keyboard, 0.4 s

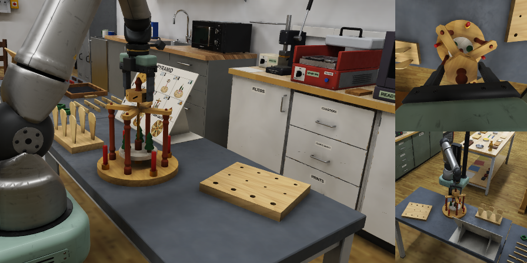R -166 251 1094, 1 100 0, 80 -1 -61, 84. Base. Camera 494, 2 31 95, 100 -5 0

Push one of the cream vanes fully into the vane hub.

> r65 s1
